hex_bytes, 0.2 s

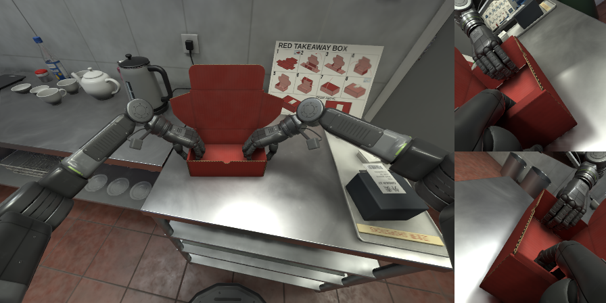R 105 452 387, -14 99 -1, -99 -14 0, 35, tips 15 23 124, 21 72 125, 4 76 125, -12 72 122, -28 73 109. L -118 455 391, 15 99 0, -99 15 2, 8, tips 15 -35 124, 21 -57 125, 5 -58 125, -12 -59 121, -27 -59 109. Base. Head 0 38. Camera 1275, 0 73 68, 100 0 0

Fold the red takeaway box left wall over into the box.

8037E380D800800800C187F78327F28077D27EC8007E07F68008008007FF7EF800800800800800800800FFF800800800800800800800800800800800800800800800800800800800800
